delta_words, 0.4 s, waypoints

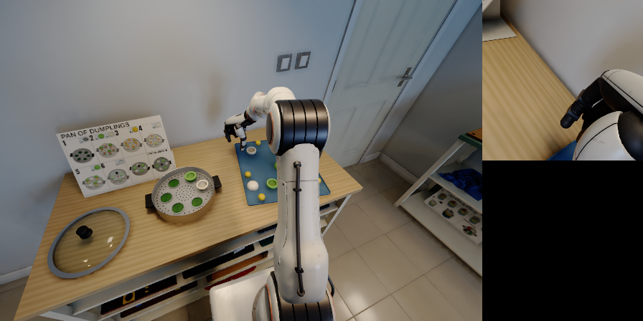R -29 621 761, -1 100 -1, -68 0 73, 47, tips 21 19 177, 21 114 178, 9 62 105, -14 57 93, -30 55 84. Base. Camera 748, 0 70 72, 100 0 0

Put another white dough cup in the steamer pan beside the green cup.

R right 71 down 33 away 54 tipaway 1 cw 15 tipright 1 open 1t500500500i500500500m500500500r500500500l501500499 B500500500
